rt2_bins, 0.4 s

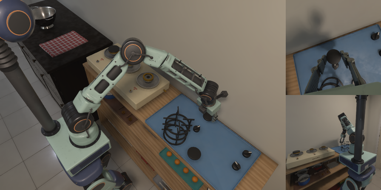R 593 -313 124, 37 -3 -93, -8 -100 0, 56. Base. Camera -72 -527 980, 43 49 -76, 75 -66 1

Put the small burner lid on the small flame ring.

0 123 202 141 127 128 130 168 128 128 128
